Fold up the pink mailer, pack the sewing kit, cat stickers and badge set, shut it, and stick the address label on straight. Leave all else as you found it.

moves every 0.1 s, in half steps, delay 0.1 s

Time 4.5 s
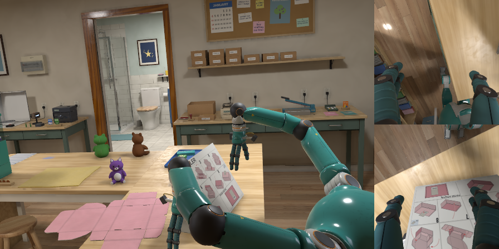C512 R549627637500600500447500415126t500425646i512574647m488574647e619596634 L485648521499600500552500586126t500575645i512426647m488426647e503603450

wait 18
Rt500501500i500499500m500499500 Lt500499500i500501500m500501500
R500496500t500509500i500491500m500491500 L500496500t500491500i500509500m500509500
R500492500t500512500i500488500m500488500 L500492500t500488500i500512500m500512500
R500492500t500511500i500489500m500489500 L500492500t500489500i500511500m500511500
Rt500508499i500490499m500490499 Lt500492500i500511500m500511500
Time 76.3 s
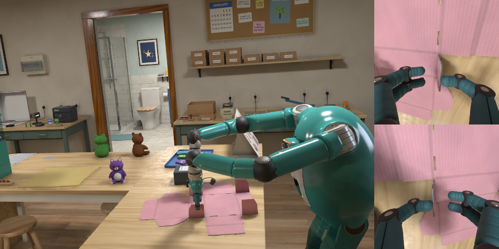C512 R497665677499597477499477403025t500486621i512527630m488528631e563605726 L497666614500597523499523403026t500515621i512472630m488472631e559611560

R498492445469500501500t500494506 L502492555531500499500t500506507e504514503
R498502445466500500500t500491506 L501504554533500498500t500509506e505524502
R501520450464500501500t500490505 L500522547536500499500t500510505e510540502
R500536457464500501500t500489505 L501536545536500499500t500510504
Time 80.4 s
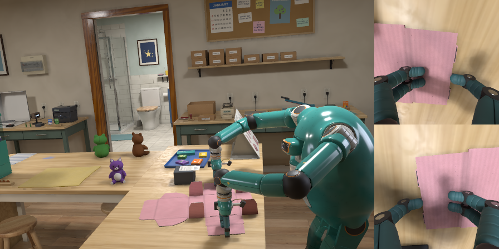C512 R525681709499600494498494400043t500468629i512527630m488527630e582609757 L523682582500600506499506400043t500532629i512472630m488473630e578615528

R501500486t500508501 L500500513t500492500
R500496487t500510500 L502496512t500490500
R500486487t500512499 L500484513t500489499
R501472484t500513498 L501470515t500487498
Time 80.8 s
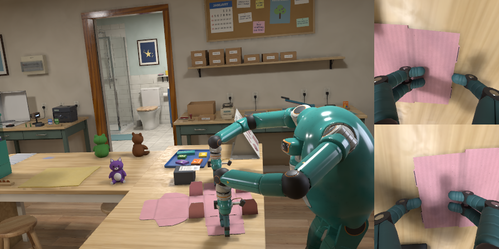C512 R525681708499600494498494400047t500464631i512528631m488528631e582608757 L523681582500600506500506400046t500536631i512472630m488472630e578615529

R501456477494498501500t500514496 L501456522507502501500t500486496
R502448470487498500500t500515495e499474503 L502448530512502501500t500484495
R500448457478498501500t500517494 L502450542522502499500t500483494
R501456450473498501500t500518493 L501458549529502498500t500482493
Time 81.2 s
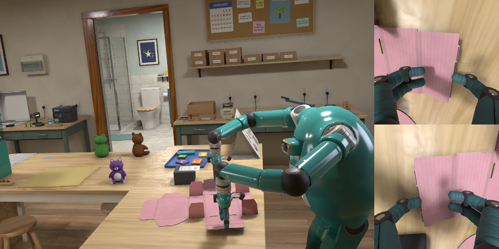C512 R525672706499600491498491400047t500464633i512528631m488528631e582604758 L523673584500600508499508400047t500536633i512472630m488472630e578611528

R500478457478498501500t500519493 L502478542522502499500t500481493
R501506477t500516495 L501504524
R502526508499500498500 L500526491501500497500
R502538533504500498500t500500504 L499538469497500499500t500500504
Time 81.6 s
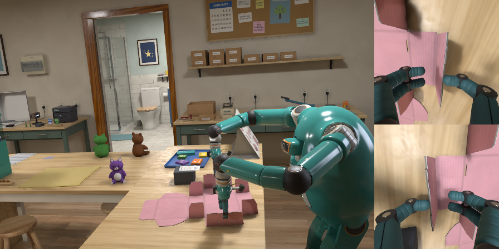C512 R525665700498598479499479402031t500480624i512528631m488528631e583603759 L523666590500598521499521402031t500520623i512472630m488472630e578611527

R502550542t500495507 L498548458t500505507e520506483
R502556538495500498500t500493508 L500554462504500500500t500508509
R501556524491500500500t500491509 L500556475508500498500t500510510
R501546511491498500500t500493507 L501546488508502498500t500507507
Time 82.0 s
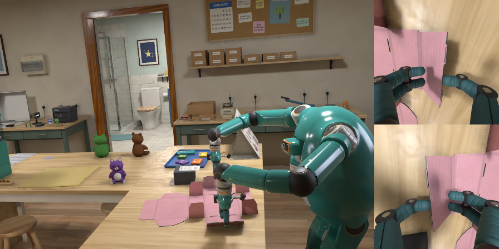C512 R525672708499598481498481402030t500481623i512528631m488528631e586606762 L523672582500598519499519402030t500519623i512472630m488472630e582612524

R500522504t500494504 L499522494t500505504
Rt500496501 L500506496501500502500t500503500
Rt500498499 Lt500501498
Rt500500498
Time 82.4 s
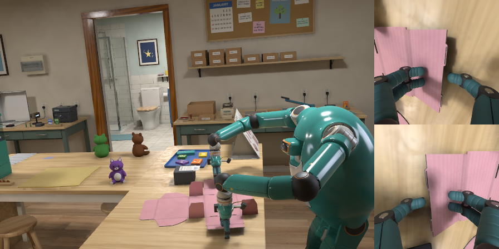C512 R525679711499597476499476403040t500471631i512528631m488528631e588609763 L523680579500597523499523403039t500529632i512472630m488472630e584614523

hold
Rm500500499
hold
R503502501 L503502501
hold
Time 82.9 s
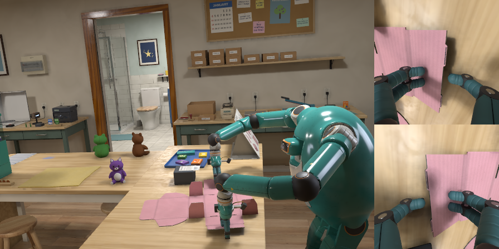C512 R525680711499597476499476403040t500471629i512528631m488528630e588609763 L523680579500597523499523403040t500529630i512472630m488472630e584614523

hold
Ri500499499
hold
R500502491 L499502507
R499502478502500499500 L501502522
R498502467 L499502532498500501500
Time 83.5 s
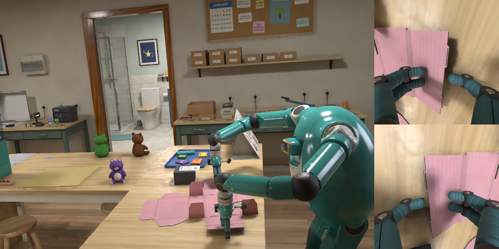C512 R525680710499597476499476403040t500471629i512527630m488528630e588609762 L524680580500597523499523403040t500529630i512472630m488472630e584615523

R497502465503500501500 L498502535497500499500
R499488469503500501500 L501488531497500499500
R499460476504500500500 L502462526496500500500
R499442478 L501442522
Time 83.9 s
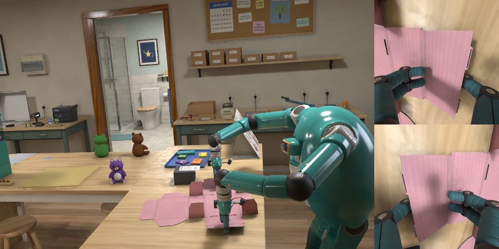C512 R525678703499598478499478402040t500471629i512527630m488528630e585610759 L524678587501598521499521402040t500529630i512472630m488472630e581616526

R501440477 L501438522
R499442473497500499500 L501442527502500499500
R498444467493500499500e490474494 L500444534506500499500
R500450462491500500500 L500450538511500499500
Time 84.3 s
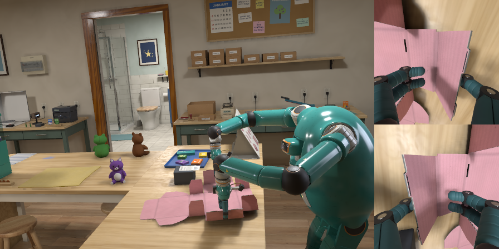C512 R525665697499598478499478402040t500470629i512527630m488528630e583604758 L523665593500598521499521402040t500529630i512472630m488472630e578611528

R501452459488500499500 L502452542513500500500
R500456453487500500500 L502456546513500500500t500499499
R499460451485500501500t500502500 L502460551515500499500
R499464446482500500500 L501464554518500500500t500498499
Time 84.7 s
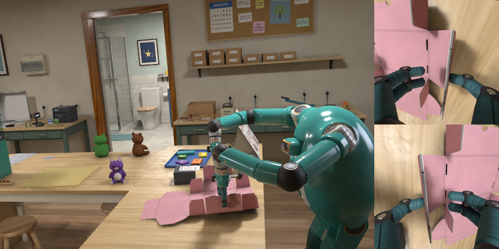C512 R525654688499595469499469405041t500470630i512527630m488528630e581601756 L524655602500595530499530405041t500530630i512472630m488472630e575609530

R498470445481500499500 L500470556518500500500e488498515
R499476442481500499500 L501476558518500500500
R497482438480500501500 L500482561520500499500
R499490437480500501500t500502499 L501490563520500499500t500498500
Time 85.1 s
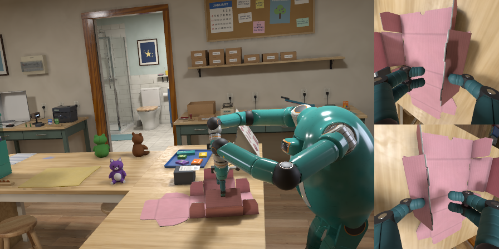C512 R525648675499590457499457410040t500471630i512527630m488528630e578602753 L524648615500590543499543410040t500529629i512472630m488472630e572608534

R499494437480500501500 L501496563521500500500
R499498451485500501500 L501498549516500501500
R500500475493500499500 L499500523
R500500513502500499500e504490507 L499500485498500501500
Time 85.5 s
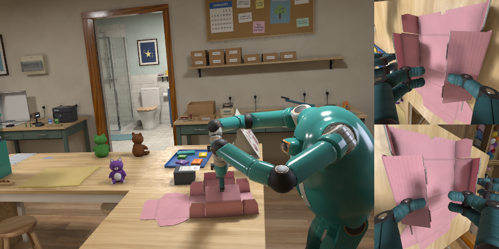C512 R524647663498584446499446416038t500472629i512527630m488528630e575606749 L524647627501584554499554416039t500528629i512472630m488472630e570613538

R500502552511500499500t500500501 L498502449489500501500
R502506576516500501500t500499501 L499504426484500499500t500501500
R502510580518500500500 L499508421481500499500
R503506578522500499500t500498501 L500506423478500501500t500502501
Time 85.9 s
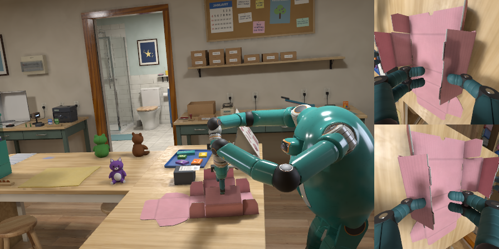C512 R525647675498588453499453412038t500472629i512527630m488528630e578603753 L524647615500588547499547412038t500528629i512472630m488472630e572611535

R502498572527500499500 L498500428473500501500
R501482563529500498500 L498484436471500502500
R500470556530500498500i500500501 L498470445469500501500
R501470540525500500500t500500499 L500470462475500500500
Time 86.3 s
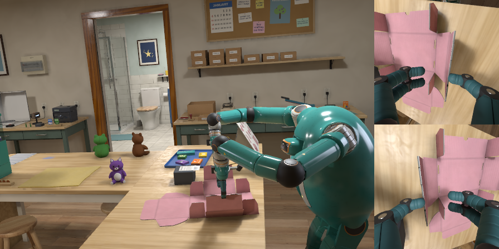C512 R525645690499596471499471404040t500471630i512527630m488528630e581598757 L523646600500596529499528404040t500529630i512472630m488472630e575605530

R500484518513500500500 L500484482
hold
R499500498
hold
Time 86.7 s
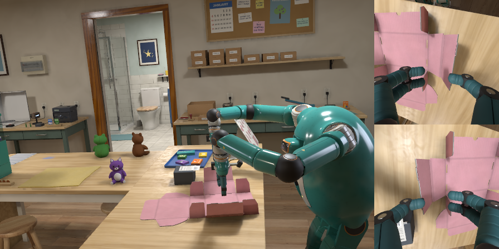C512 R525642694499598480499480402040t500471629i512528631m488528630e580594756 L524643596500598521499521402040t500529630i512472630m488472630e574601531

R500500500
L500500500
L500498500
hold
R500500500
hold
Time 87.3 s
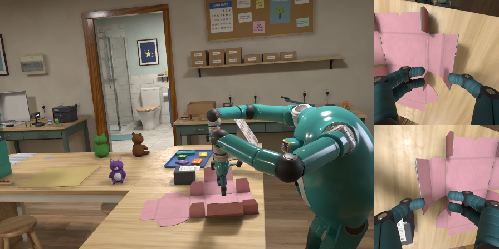C512 R525642694499598480499480402040t500471629i512528631m488528630e580594756 L524643596500598521499521402040t500529630i512472630m488472630e574601531

hold
Lt500503502i500497503m500497503
Lt500520508i500480510m500480510
Lt500546508i500452510m500452510
Lt500561497i500436498m500436498
Lt500552488i500445488m500445488
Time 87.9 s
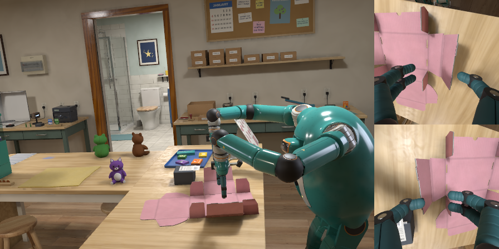C512 R525642694499598480499480402040t500471629i512528631m488528630e580594756 L524643596500598521499521402079t500548638i512452641m488452641e574601531

Lt500531487m500469486
Lt500514492
hold
hold
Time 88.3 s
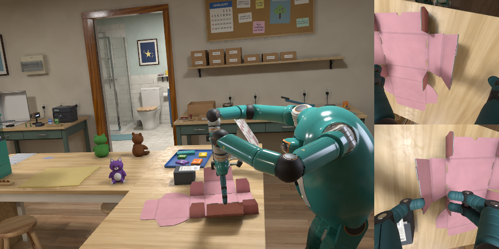C512 R525642694499598480499480402040t500471629i512528631m488528630e580594756 L524643596500598521499521402126t500601627i512398629m488399629e574601531

Rt500497503i500503502m500503503
Rt500480509i500520509m500520510
Rt500454508i500548509m500548510
Rt500441498i500565498m500564498
Rt500450489i500555488m500555488
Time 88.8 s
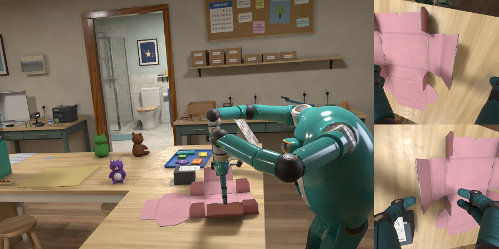C512 R525642694499598480499480402101t500441640i512558642m488559642e580594756 L524643596500598521499521402126t500602626i512398629m488399629e574601531

Rt500470488
Rt500485491i500512492
hold
hold
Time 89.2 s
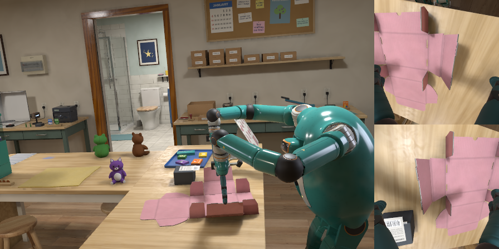C512 R525642694499598480499480402126t500400627i512601629m488602629e580594756 L524643596500598521499521402126t500602626i512398629m488399629e574601531

R511500494503500501500t500509508i500490506m500491505 L501500515496500500500t500492507i500510505m500510506
R521500489505500502500t500512510i500487508m500487508 L502500530491500500500t500488510i500513508m500513508
R526500489507500501500t500511510i500487508m500488508 L504500537491500500500t500488510i500512507m500513508
R524500490506500499500t500510509i500489508m500488508e497488499 L504500534491500500500t500486510i500512508m500511508e478490527
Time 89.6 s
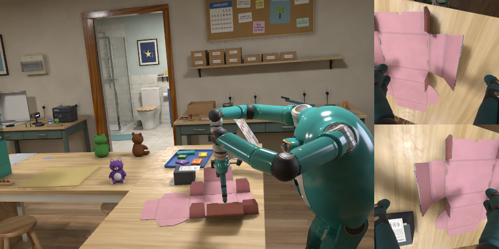C512 R528642693499598482499482402126t500408633i512592635m488593635e580593756 L524643600500599517499517401126t500594633i512408635m488408635e572600533

R525500487506500499500t500510507i500488508m500488508 L504500534491500500500t500487509i500513509m500512508
R525498487506500499500t500514509i500488508m500486509 L504500534491500500500t500487508i500512508m500512508
R523498488507500501500t500515506i500487506m500487506 L503500535491500500500t500497502i500502501m500502501
R523500488507500501500t500512504i500487504m500487504 L503500535491500500500t500492503i500506502m500507503
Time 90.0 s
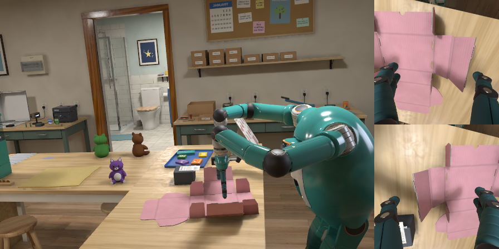C512 R533642690499599487498487401126t500420643i512579644m488579644e580591756 L525643607500599510499510401126t500579643i512421644m488421644e567599540

R525502487506500499500t500508501i500488502m500488502 L504500534491500500500t500499500i500504502m500505502
R524500485506500499500t500502500i500488500m500487500 L504500534491500500500t500498501i500503502m500504502
R524502485506500499500t500501500i500489500m500489500 L504502534491500500500t500500501i500502502m500502502
R525504487507500501500t500504500i500489500m500489500 L503504535491500500500t500497502i500502501m500505503
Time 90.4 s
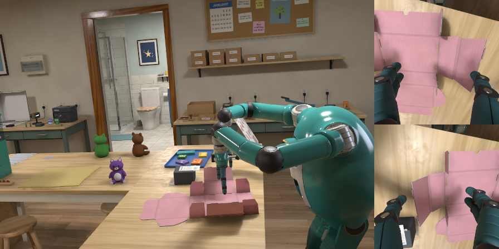C512 R538642688499600491498491400117t500430646i512565647m488565647e579591755 L525643614500600504499504400126t500577644i512424645m488425646e562598548

R523506488507500501500t500510500i500488500m500489500 L502508533491500500500t500486505i500511504m500514505
R523506488506500499500t500511500i500488500m500489500 L502512530493500499500t500499501i500502501m500500499
R521508489503500501500t500510500i500489500m500489500 L502516529496500500500i500499500m500496498
R519508488502500504500t500509500i500488500m500489500 L502520526t500506498
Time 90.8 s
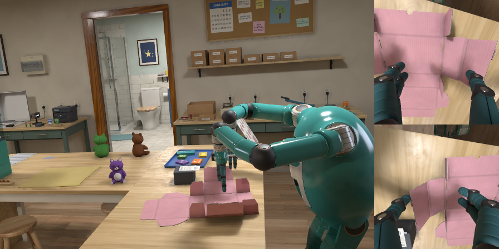C512 R543644685499600497498497400095t500439646i512551647m488551647e577590753 L526644621500600498499498400120t500569648i512430648m488433649e559598556

R517510489502500504500t500508500i500488500m500488500 L503524523
R517510489500500504500t500509500i500488500m500488500 L501528520t500501499
R515510490500500504500t500510500i500488500m500488500 L499528516
R515512490500500504500t500510500i500488500m500488500 L499528516
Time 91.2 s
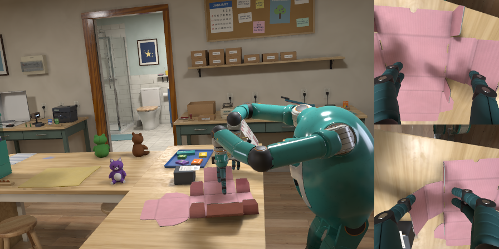C512 R547646682495600498498497400068t500450646i512536647m488536647e577591753 L526650626500600497499497400126t500575646i512426647m488426647e557601561

R517514489502500504500t500510500i500488500m500488500 L500530518
R516512492502500504500t500510500i500494500m500494500 L500530518
R516512492500500504500t500512500i500494500m500494500 L499528516
R515512490501500506500t500512500i500497500 L501528515
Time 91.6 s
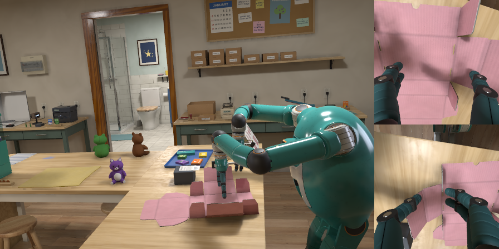C512 R550648681493600499499499400047t500461646i512524647m488525647e577592752 L526656630500600497499497400126t500575645i512426647m488426647e557604564

R515512490t500513500 L502530517
R515512490502500504500t500507498i500494498m500493498 L499530516
R515514490500500504500t500504500i500499500m500499500 L499528516
R515514490500500504500t500503500 L499528516
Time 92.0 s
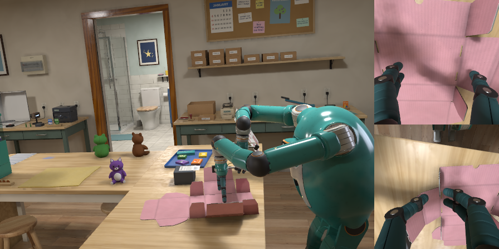C512 R554651678489599500499499400027t500476645i512519646m488519646e576594751 L526663633500600497499497400126t500575645i512426647m488426647e557608567

R517512489502500504500i500502501 L500530518
R515512490502500504500 L501528515
Rm500501500 L500516509
R504502498
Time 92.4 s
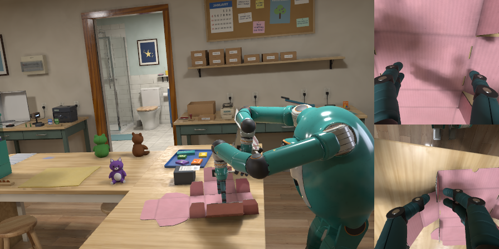C512 R557654676486599500499500400026t500478646i512521647m488520647e575595750 L526669637500600497499497400126t500575645i512426647m488426647e557611570

hold
L500500500
R498504501 L500504500
R498518501 L500520500
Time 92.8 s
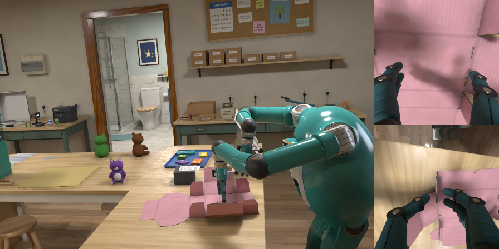C512 R557654676486599500499500400026t500478646i512521647m488521647e574596750 L526669637500600497499497400126t500575645i512426647m488426647e557611571

R498530501 L500538500
R497538499 L502540499e503514501
R497538499 L502534499
R497538499e501516497 L500526500
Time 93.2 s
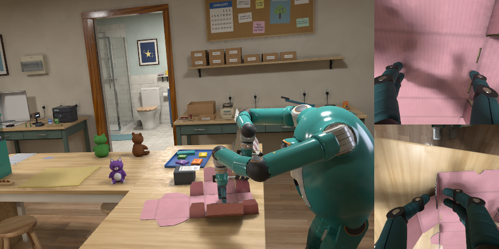C512 R556661676486599500499500400026t500478646i512521647m488521647e574599750 L526676637500600497499497400126t500575645i512426647m488426646e557614571

R497536499 L500524500
R497522499 L500522500
hold
R496500502
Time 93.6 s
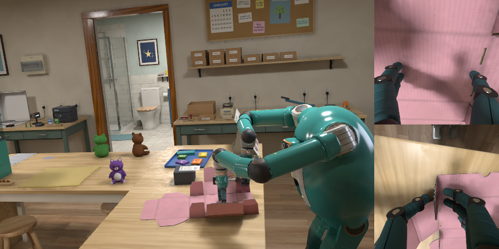C512 R556667676486599500499500400026t500478646i512521647m488521647e575602749 L526678637500600499499499400126t500576645i512425646m488426646e558615570

Li500501500
hold
Lm500500501
R496496502
R495496503 Lt500498501
Li500500501
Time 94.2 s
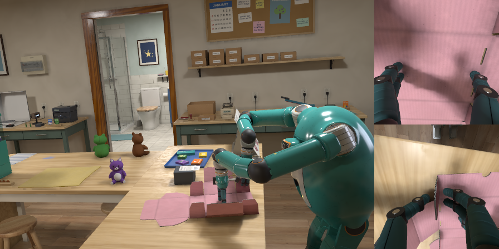C512 R556667676486599500499500400026t500478646i512521647m488521647e575602749 L526678637499600500499500400126t500576645i512426646m488426647e558616570

hold
hold
Rt500504500i500496500m500496500 Lt500498501
Rt500506500i500495500m500495500
Rt500506500i500494500m500495500 Lm500500499
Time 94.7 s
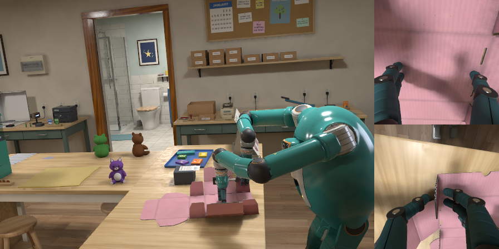C512 R556666676486599500499500400025t500479646i512520647m488521647e575602749 L526678637499600500499500400126t500576645i512426647m488426647e558616570

Rt500506500i500494500m500495500 Lt500497501
Rt500506500i500494500m500495500 Li500501500
Rt500506500i500494500m500495500
Rt500506500i500494500m500494500
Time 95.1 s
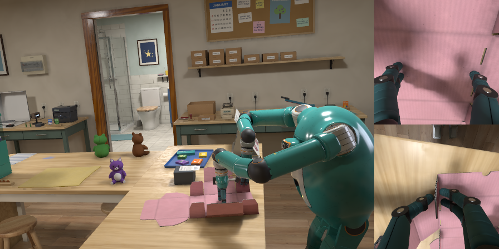C512 R556666676486599500499500400011t500486646i512513647m488514647e575602749 L526678637500600499499499400126t500576645i512425647m488426646e558616570

Rt500506500i500494500m500494500 Lt500497502
R496500500t500505500i500494500m500494500 Lm500500501
R478492498501500493500t500501499i500499499m500494499
R458482497501500484500t500505497i500495497m500497498
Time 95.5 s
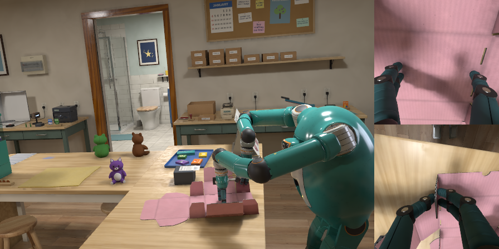C512 R556666676486599500499500400000t500491647i512509648m488509647e575602749 L526678637500600499499499400126t500576646i512426646m488426646e558615570

R444484498499500478500t500510495i500493496m500495497
R441490500499500476500t500513494i500491496m500494496 Lt500497501
R437496501499500473500m500493497 Li500502501
R437504501500500470500
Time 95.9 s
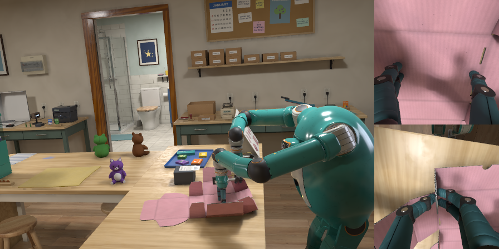C512 R547663675501600500499500400000t500492646i512507646m488508647e572601745 L526678637499600499500499400126t500575646i512425646m488425646e558615570

R437516501500500470500 Lt500498500m500502500
R442526501498500471500m500492496 Li500503501
R446536501498500471500 Li500504502m500502501
R454542502499500473500
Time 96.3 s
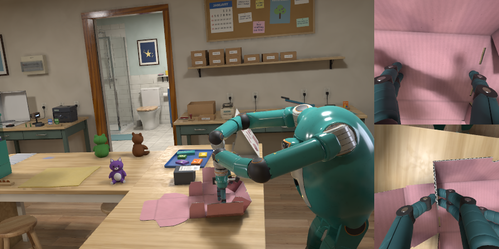C512 R536665676524597500499500400000t500493645i512507646m488508647e566603735 L526678637499600499500499400126t500575645i512425646m488425646e558615570

R471532502500500482500 Lm500503502
Li500505502
Lt500498501
hold
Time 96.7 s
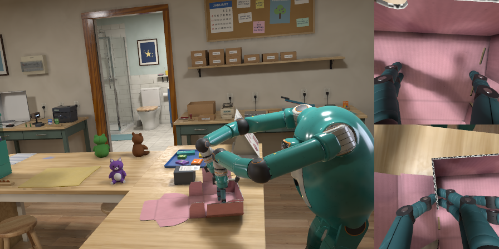C512 R530670675538593499499500400000t500493645i512507646m488509647e563607725 L526678637499600499500499400126t500575645i512425646m488425646e558615570

Li500505502m500503501
hold
Rt500508496i500494498m500492497 Lm500504501
Rt500503499i500498500m500497499 Li500505502
Rt500499500i500501500m500501500
Rt500498500i500502500m500502500
Rt500497500i500503500m500503500 Li500506502
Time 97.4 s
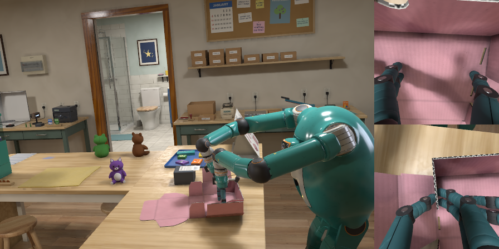C512 R530670676537593499499500400000t500492645i512508647m488509647e563607725 L526678637499600499500499400126t500575645i512425646m488426646e558616570

Rt500496500i500504500m500504500 L505518497t500498502
Rt500488500i500511500m500511500
Rt500489500
Ri500508500 Lt500497501
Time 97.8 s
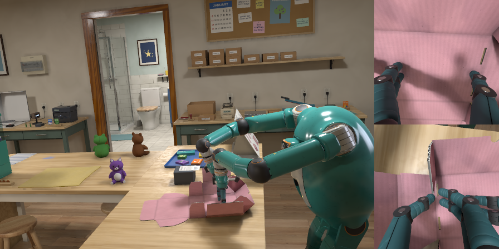C512 R530671676537593500499500400007t500488645i512511647m488513647e563607725 L526678637499600499500499400126t500576646i512426646m488426646e558615570

Rt500496500
Lm500503502
hold
R500500500 Lm500504502
R503482501500500504500
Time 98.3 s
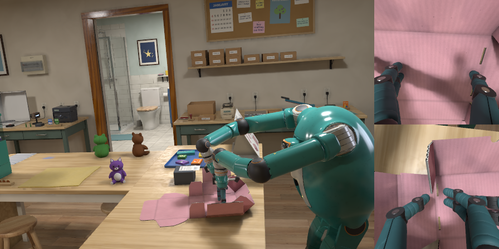C512 R530670676537593500499500400026t500478646i512521647m488521647e563607725 L526678637499600499500499400126t500575646i512426646m488426647e558615570

R505460502500500513500
R500448500501502522500e508458536 Li500506503
R493448499502502529500
R484452499502500533500 Lt500498500
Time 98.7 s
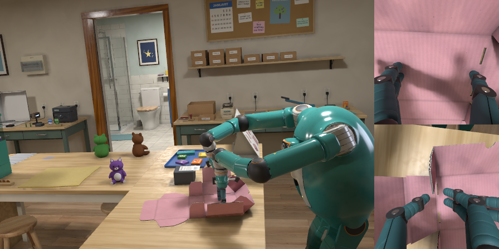C512 R530663676527596500498500400027t500478646i512521647m488521647e565602731 L526678637499600499500499400126t500575646i512426646m488426647e558615570

R476454501501500536500
R462460502500500534500
R447470503501500531500
R425486504500500525500 Li500507502
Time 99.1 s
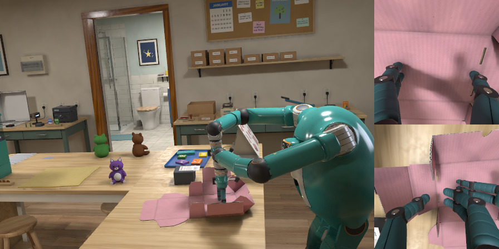C512 R525653676502600500498500400027t500478646i512521647m488521647e567595736 L526678637499600499500499400126t500575645i512426647m488426647e558615570

R404500506500500518500 Lt500497501
R395506506501500515500
R396506505501500515500 Lm500504501
R434506503
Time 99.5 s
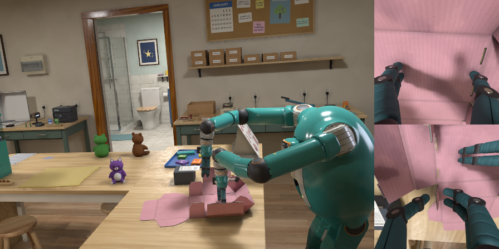C512 R505652677487599501498501400027t500478646i512521647m488521647e564595730 L526678637499600500500500400126t500575645i512426646m488426647e558616570

R476504501500500504500 Lt500497502
R496502502
hold
hold
